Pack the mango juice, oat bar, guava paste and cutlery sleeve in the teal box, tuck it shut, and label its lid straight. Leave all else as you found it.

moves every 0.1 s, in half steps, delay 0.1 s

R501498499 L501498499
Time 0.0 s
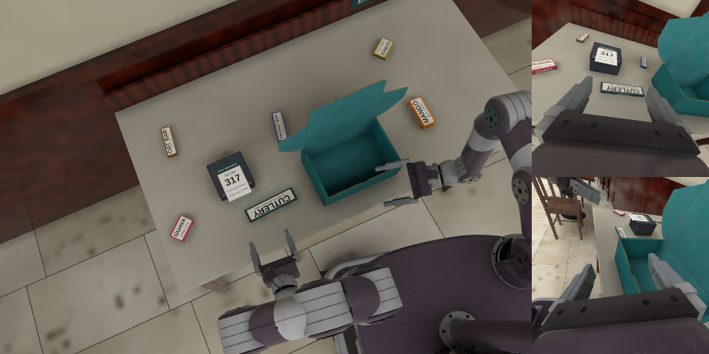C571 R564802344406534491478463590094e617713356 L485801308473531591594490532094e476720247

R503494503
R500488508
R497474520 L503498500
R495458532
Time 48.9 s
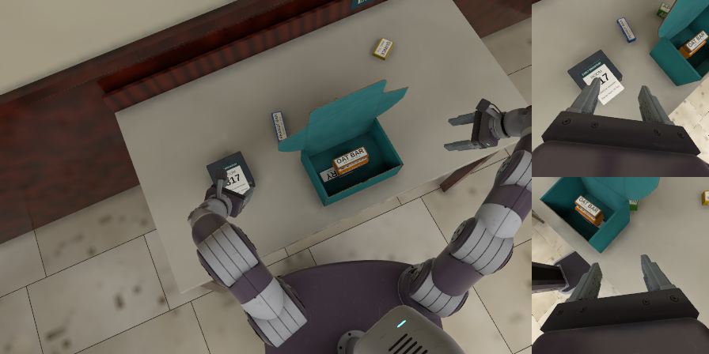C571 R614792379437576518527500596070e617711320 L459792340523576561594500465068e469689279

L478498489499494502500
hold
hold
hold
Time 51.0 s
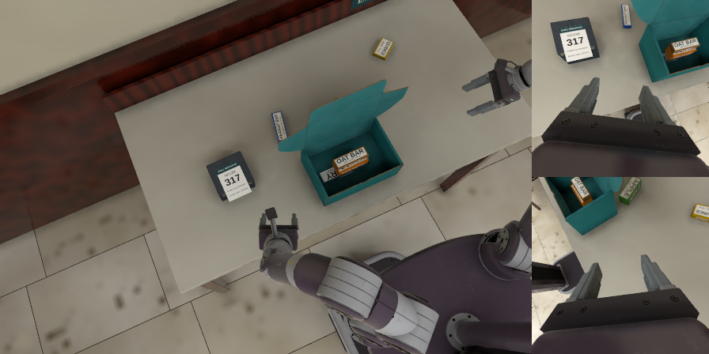C571 R631792407435576497495500600070e652711352 L494792319500577564600500499071e525688265

hold
R495498496
hold
hold
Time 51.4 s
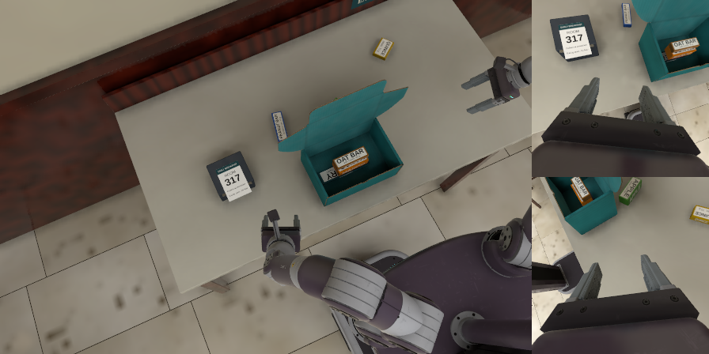C571 R629792407436576496494500600070e652711352 L493792318500577564600500500071e525688265

hold
hold
hold
R493496497493508500496 L494498501500496493494
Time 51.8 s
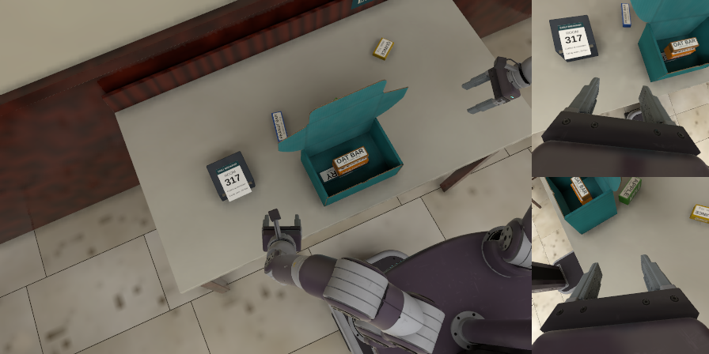C571 R630792407435576496494500600070e652711352 L494792318500577564600500500071e525688265

R488494500483516499482 L491496508500490484482
R478490502470530497500 L484492519497482472500
R469486503456544497482 L477488528496474458486
R460484503444558497500 L471486534493466446500
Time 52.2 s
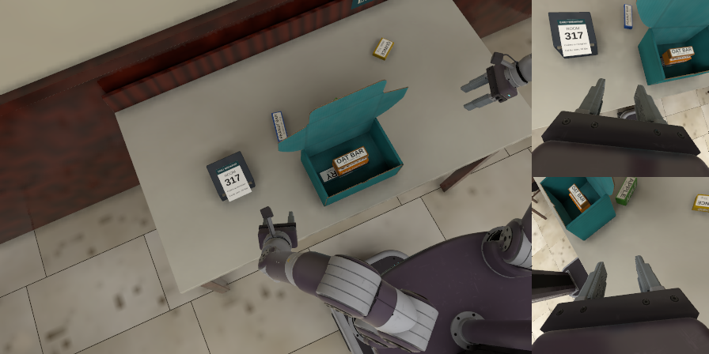C571 R627791408436576494511517598037e650711354 L491791321506577563598484510040e519688268

R455480504438564494500 L468484540489462439495
R454480505434566491500 L470482547484458435500
R454480505434568491500 L474480549480456433500
R455480504433568490500 L480480552475454436500
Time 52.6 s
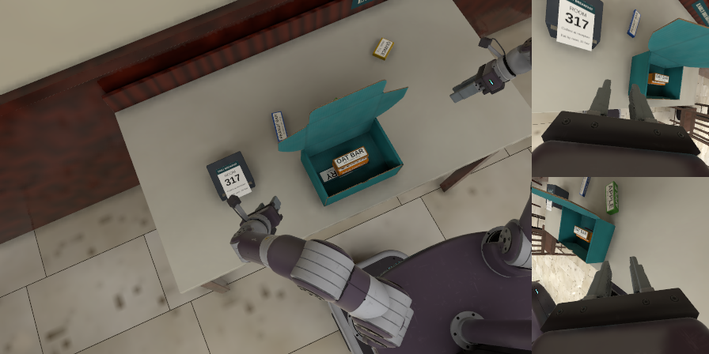C571 R617788409435575488553556564034e645711356 L485788331524577559574446540034e509691276

R455480504433568490500 L486480553469454437500
R455482504433568487500 L492480556465456439500
R454480505432566485500 L496480559462456441500
R454480505431566483500 L503480562457456444500
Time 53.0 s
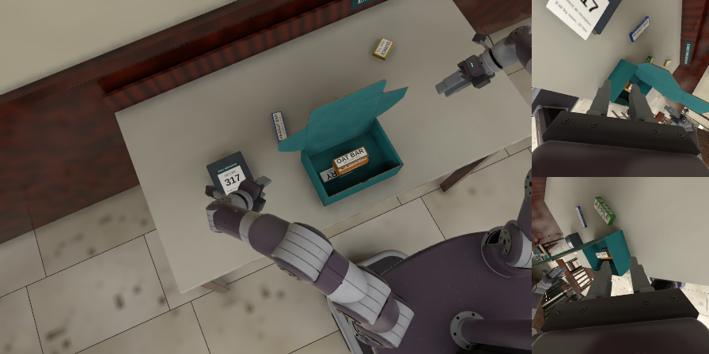C571 R607784410435574482576565497034e640711358 L482784343542576550527437572034e502698285

R454482505433566482500 L508480563453458447500
R456482505434566480500 L512482563450458453500
R456480505434564480500 L514482562451460458500
R460482503439558481500 L517482555454466463500
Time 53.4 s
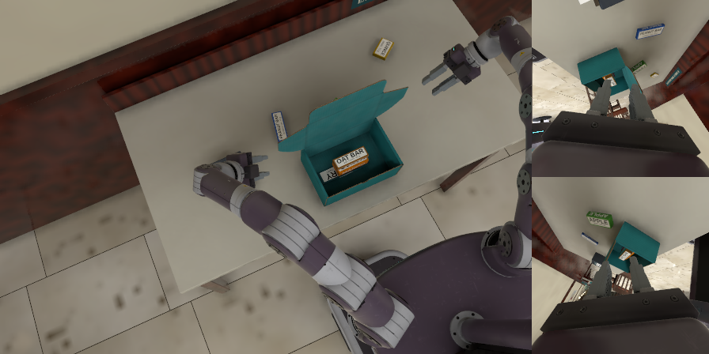C571 R597780412436573476566536434034e634713361 L483780357556574538482466592034e498709296

R466484502447550483500 L516486546460472468500
R477488500462534488500 L513490532470480478500
R487492498479520492500 L507492519483486487500
R495496499491510496500 L505494509
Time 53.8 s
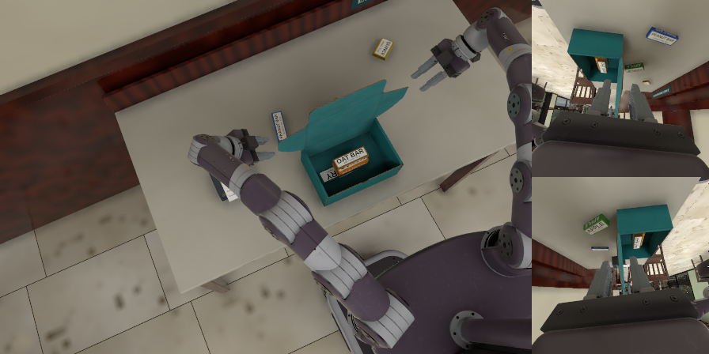C571 R590778413436571471543503410034e631716363 L486778367564571528462498592034e497720303

L503496501499498498500
R501498497
hold
R501500497500500500497 L502500499500500500497
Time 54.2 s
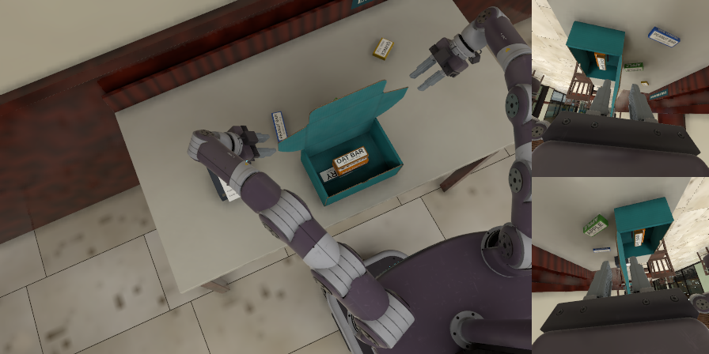C571 R590777413436571471541500409034e631716363 L486777367565571528460500592034e496720304

R495504496 L507504500
R489512493500500500495 L514510503500500500495
R483520492 L525522506
R479526489501500502495 L531530509502498499494
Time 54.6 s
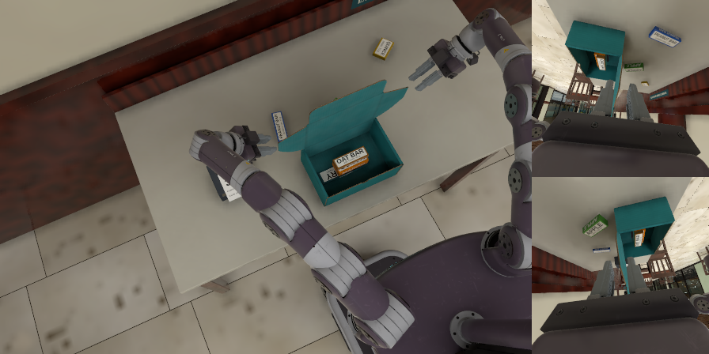C571 R588779412436571471541500409026e630716363 L488779368565571528460500592026e498720305

R477530489 L535534511
R477528489500502500497 L535532511
R480522491500502500500 L529526508
R488514491501500502490 L519516505500500500480
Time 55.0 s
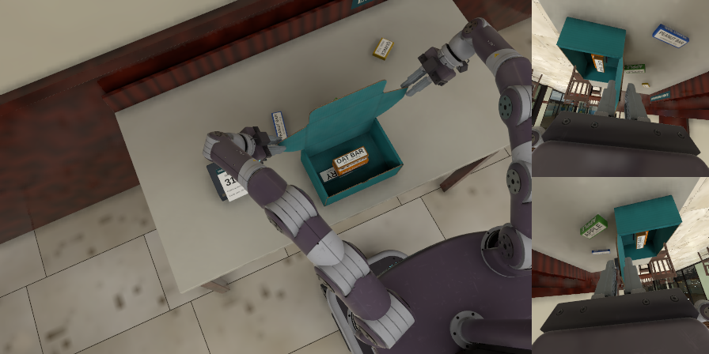C571 R583786410435571471540500408018e627718363 L495787371565570529459500591020e500719307

R494506494
R497504495500500500497 L504502500
R496504498
R496504498499502498500 L504502500
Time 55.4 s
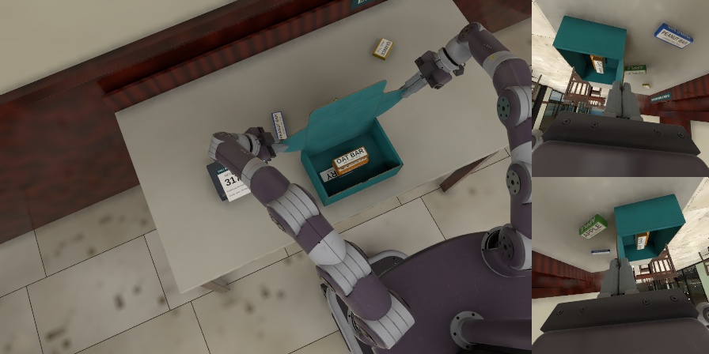C571 R582787410435570472540501408006e627718363 L497788371565570529459500591006e501719307

R498504492500510500500 L507502496500490500500
R500504484500520500500 L511502491500480500500
R503504475500532500500 L516502483500468500500
R503504470500540500500 L519502481500460500500
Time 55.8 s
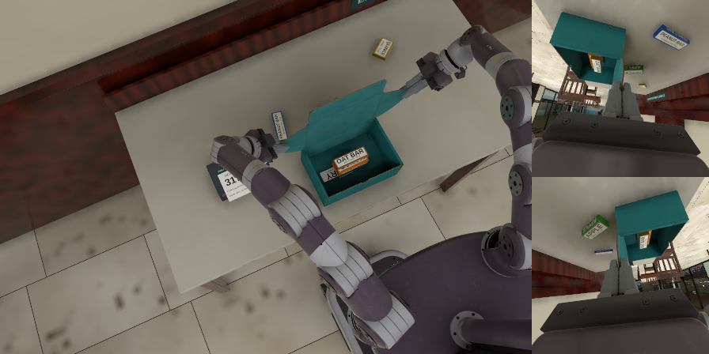C571 R582787409432570479530501405006e629711359 L497788370562570536450499587006e503712303

R501504467497544499500 L522502482497458499500
R498504466497544499500 L523500484497458499500
R496504467500544500500 L524500485500458500500
R495502468500544500500 L527500486500458500500
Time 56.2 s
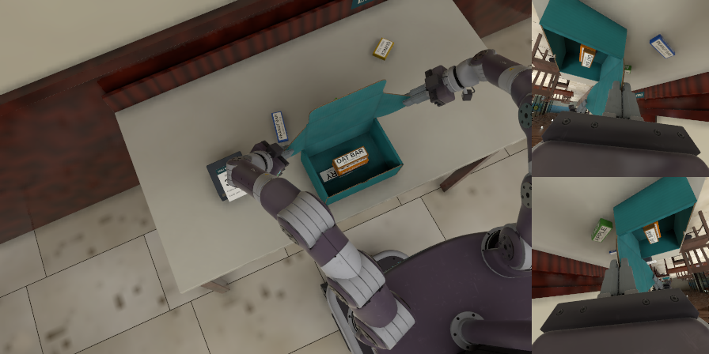C571 R583787403429570502497500400006e630700347 L501788366547570554425500566006e509700296

R493502469499544498500 L528500488499458498500
R491502470499544498500 L529500489499458498500
R489502471500542500500 L527500491499458498500
R488502472498542501500 L528498492499458498500
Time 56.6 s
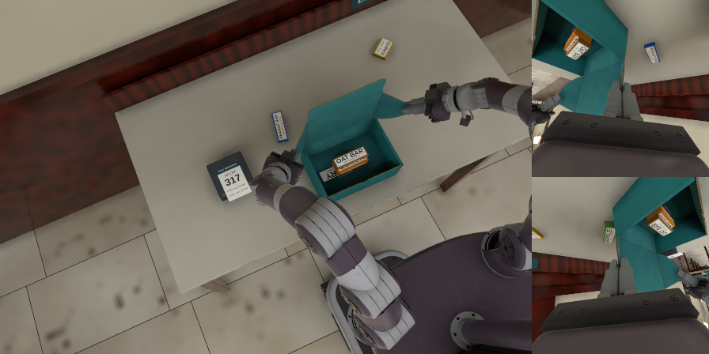C571 R582787396434570528461500408006e628693336 L506788363524570567406500534006e518693291

R486502473498544501500 L527498495499458498500
R484502474500544500504 L528498497502458499500
R484502474502544499500 L527498498502460499500
R483502475501544502500 L527498498502464499500
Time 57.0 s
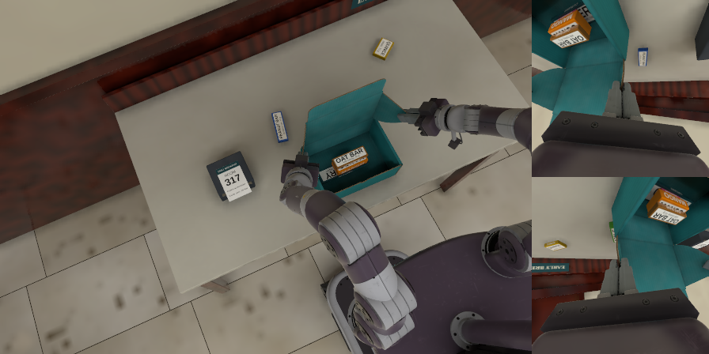C571 R579787392445570545436500423010e624691323 L511788362504570571400500506006e529689288

R485502479502538503500e490514450 L522498498503468501500e526500493
R487500482503530501500 L521500499504472500500
R487500487501528502500 L518500503504474500500
R483500484503530505500e482502485 L520500502505474501500e533510492
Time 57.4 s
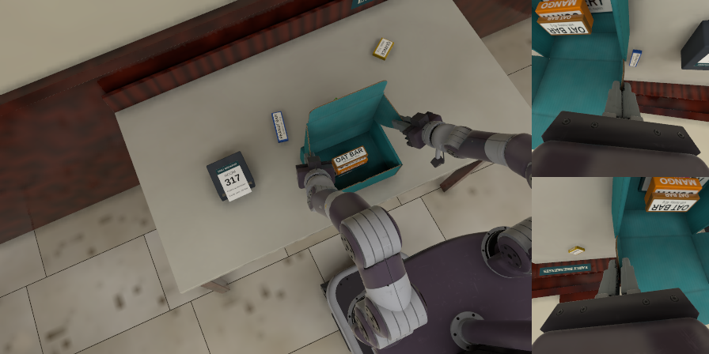C571 R576788388459569559418501442010e623696313 L515789362488569571401500483006e536689287

R482502483506532506500e465486507 L522500501507472500500e535512495
R487506482508532505500e456488513 L522504501510470501500e517506497
R487512480514524508500e459504509 L525508499516468504500e535516519
R493520476521516511500e460522508 L525516492525470506500e536528532
